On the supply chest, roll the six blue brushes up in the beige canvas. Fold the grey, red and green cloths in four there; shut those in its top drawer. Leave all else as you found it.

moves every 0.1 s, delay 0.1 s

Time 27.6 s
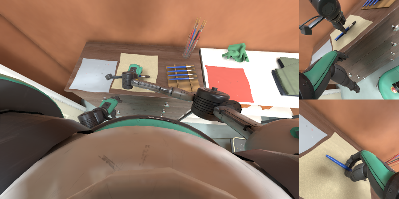C568 R474635343502598522510478597012t514534624i524560625m506561625r490542556l478542551e549579276 L452637287500600501486501401096t515512623i521394624m504394625r487393622l472396602e383557216 E509566

Rt500497500m500503500
Rr500498503l500499504
Rt501499500r500499506l500499503
Rr500499504l501498506
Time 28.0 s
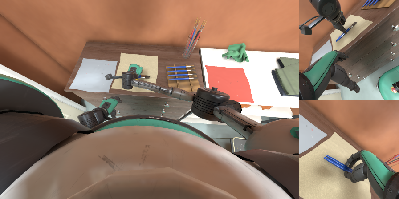C568 R474635343502598522510478597017t514531624i524563625m506563625r490540558l478541553e549579276 L452637287500600501486501401096t515512623i521394624m504394625r487393622l472396602e383557216 E509566

Rr500500502l500499503
Rr500501504l500500503
Rl500500502
hold
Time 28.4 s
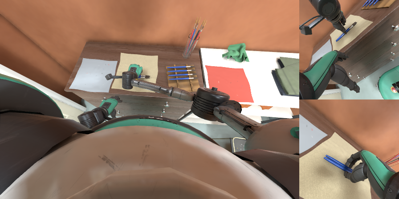C568 R474635343502598522510478597018t515530624i524563625m506563625r490541563l478540557e549579275 L452637287500600501486501401096t515512623i521394624m504394625r487393622l472396602e383557216 E509566

Rr500500502l501500501
Rl501500501
Rr500499501
R500493500
R501484500e505494506
R508478500e514492509
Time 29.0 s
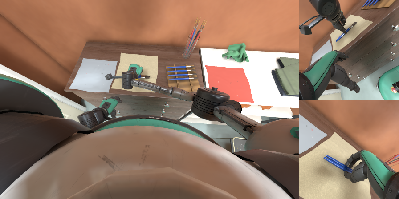C568 R474634343502598522510478597018t515530624i524563625m506563625r490540566l479540559e549579276 L452637287500600501486501401096t515512623i521394624m504394625r487393622l472396602e383557216 E509566

R519478499e523494506
R531483498e533498501
R539488498e540498497
R543494497500498500500e543498494
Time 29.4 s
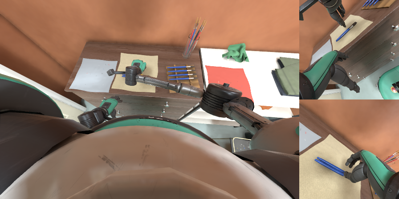C568 R482625343502598522510478597018t515530624i524563625m506563625r490540566l479540559e559576278 L452637287500600501486501401096t515512623i521394624m504394625r487393622l472396602e383557216 E509566

R542497496500497500500e544496491
R542499496500497500500
R542499496500497500500
R542500496500496500500
